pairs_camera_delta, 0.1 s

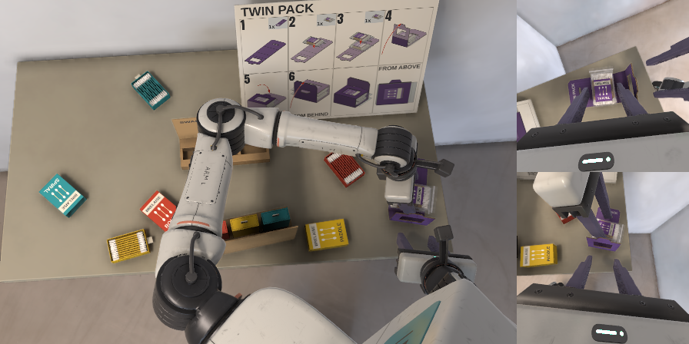R 322 142 1082, 6 -21 98, 99 10 -4, 52. L 328 45 1144, 37 34 86, -17 94 -30, 67. Base. Camera 1147, -1 -30 -95

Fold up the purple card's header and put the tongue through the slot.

R: position x=+0 y=+0 z=+0 rotation rx=+0.1 ry=+0.0 rz=+0.0 | L: position x=+1 y=-8 z=-19 rotation rx=-0.5 ry=-0.5 rz=-1.4 grip=+3 | base forward=+0 left=+0 turn_left=+0.0
